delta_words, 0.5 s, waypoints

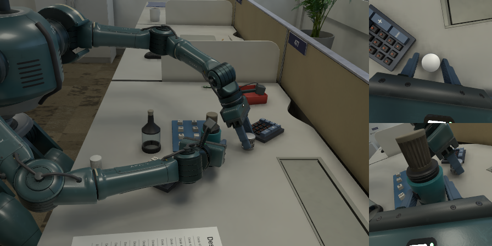R 88 473 829, 33 22 92, 94 1 -34, 53. L 203 501 892, 43 89 -16, -35 0 -94, 52. Base. Camera 528, 1 45 89, 100 -2 0

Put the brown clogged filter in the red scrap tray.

R down 1 tipaway 0 close 10 L left 12 up 93 near 6 cw 1 B500500500
